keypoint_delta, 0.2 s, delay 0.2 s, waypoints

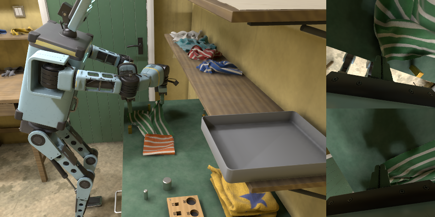R -5 719 1443, 1 100 6, 9 6 -99, 2. L -195 741 1368, 5 99 -13, 35 -13 -93, 2. Base. Camera 1600, 0 47 88, 100 0 0

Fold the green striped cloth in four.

R498461481508498504504499513 L498488504504500499509499491 B500500500
